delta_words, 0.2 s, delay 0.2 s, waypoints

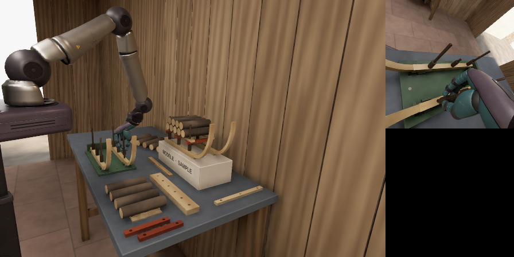R -313 378 1066, 7 100 3, -98 6 20, 7, tips 16 35 124, 24 56 126, 6 57 125, -10 42 56, -22 41 51. Base. Camera 465, 1 24 97, 100 -4 0

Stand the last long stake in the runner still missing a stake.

R down 6 close 7t501514496i498492497m500492496r500500500l501499501
